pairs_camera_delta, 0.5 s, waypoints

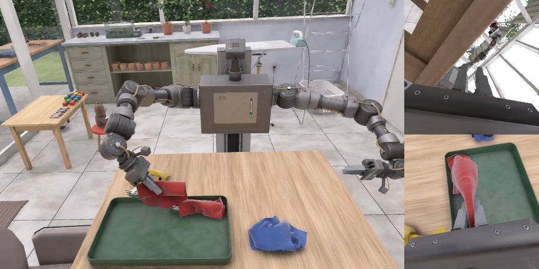R -151 189 990, 67 70 25, -2 36 -93, 11. L 605 149 1197, -100 1 3, -3 -52 -85, 19. Base. Camera 756, -4 -88 -48

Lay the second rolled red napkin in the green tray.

R: position x=-68 y=+32 z=-10 rotation rx=+0.0 ry=+0.1 rz=+0.2 grip=-1
